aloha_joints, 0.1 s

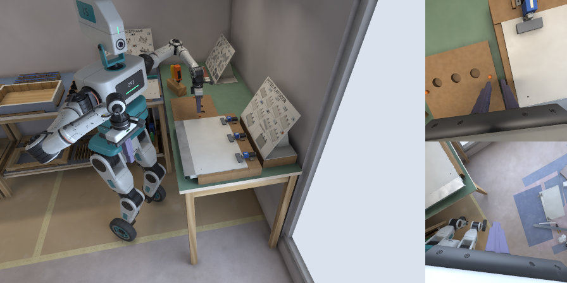R joints 95 68 -67 112 103 -115 47, 379 -340 279, 0 0 -100, 0 -100 0, 0. L joints 59 90 -70 128 -97 81 69, 314 385 73, 0 0 -100, 52 -85 0, 28. Torso joints 379. Base. Camera 1002 -919 1028, -32 70 -64, 91 42 1
[1.025, 1.574, -1.229, 2.230, -1.698, 1.409, 1.213, 0.22, 1.662, 1.193, -1.163, 1.951, 1.798, -2.012, 0.815, 0.00, 0.379, 0.000, 0.000, 0.000]

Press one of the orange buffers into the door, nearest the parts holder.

[0.991, 1.615, -1.254, 2.198, -1.709, 1.345, 1.235, 0.22, 1.662, 1.193, -1.163, 1.951, 1.797, -2.012, 0.815, 0.00, 0.379, 0.000, 0.000, 0.000]
